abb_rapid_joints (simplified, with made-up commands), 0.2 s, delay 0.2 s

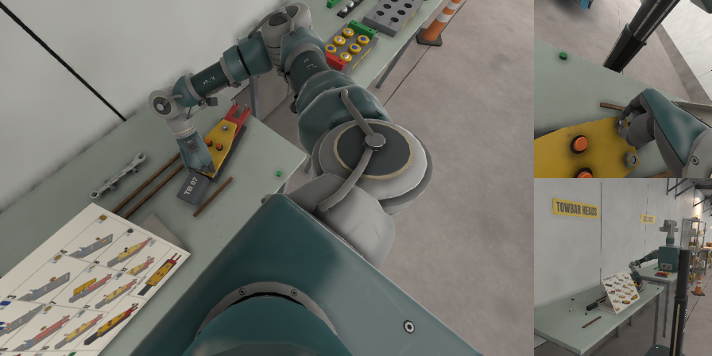R joints 75 42 -102 94 -66 82 69, 402 -125 63, -2 0 -100, -92 40 1, 3, tips 10 34 124, 15 61 125, 7 45 63, -10 43 56, -22 42 51. Torso joints 794. Base. Head -49 69. Camera 90 -47 639, 23 -27 -93, -76 -65 0
MoveAbsJ [75.4,42.4,-101.5,93.5,-66.0,81.5,68.6], v10, fine, tool0;
g_MoveTo 3.4;
Set_thumb [10.2,34.4,123.8];
Set_index [15.5,60.7,125.3];
Set_middle [6.6,45.0,63.1];
Set_ring [-10.2,42.6,55.6];
Set_little [-21.7,42.0,50.9];
Set_torso [793.8];
Set_base [0.0,0.0,0.0];
Set_head [-49.2,68.8];

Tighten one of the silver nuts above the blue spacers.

MoveAbsJ [75.3,42.4,-101.5,93.5,-66.0,81.2,68.7], v10, fine, tool0;
g_MoveTo 10.4;
Set_thumb [11.7,26.9,123.9];
Set_index [15.8,68.3,125.5];
Set_middle [6.6,44.5,65.1];
Set_ring [-10.6,42.1,56.0];
Set_little [-21.4,41.0,51.9];
Set_base [0.0,-0.1,0.0];
